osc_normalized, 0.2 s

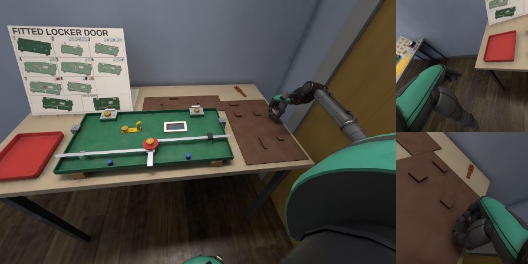R 460 -685 27, 0 0 -100, 97 -24 0, 12, tips 15 28 124, 15 66 125, 7 44 66, -10 41 58, -21 40 53. L 399 399 260, 1 -1 -100, -94 -34 -1, 96, tips 15 12 123, 21 -106 124, 4 -106 125, -13 -107 122, -28 -104 102. Base. Head -30 40. Camera 118 -43 499, 60 -38 -70, -49 -87 5

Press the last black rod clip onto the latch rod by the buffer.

[-0.003, 0.002, 0.221, 0.000, 0.000, 0.000, 1.00, 0.000, 0.000, 0.000, 0.000, 0.000, 0.000, 0.000, 0.000, -0.009, 0.000, 0.000, 0.000, -0.002, 0.003, -0.007, 0.000, 0.000, 0.000, 0.000, 0.000, 0.000, -1.00, 0.000, 0.000, 0.000, 0.000, 0.000, 0.000, 0.000, 0.000, 0.000, 0.000, 0.000, 0.000, 0.000, 0.000, 0.000, 0.000, 0.000, 0.000, 0.000, 0.000]
